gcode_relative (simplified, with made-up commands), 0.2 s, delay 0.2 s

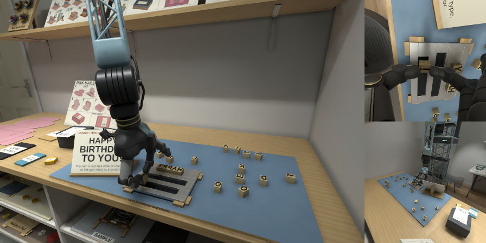R 451 65 49, 18 -3 -98, 97 -14 18, 16, tips 0 -22 158, 30 113 166, 0 18 160, -30 113 166. Camera 16 -167 374, 92 22 -31, 23 -97 -3

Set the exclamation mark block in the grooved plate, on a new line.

G91 G1 X-0.3 Y2.3 Z-2.1 A0.0 B0.0 C-0.5 S12.2
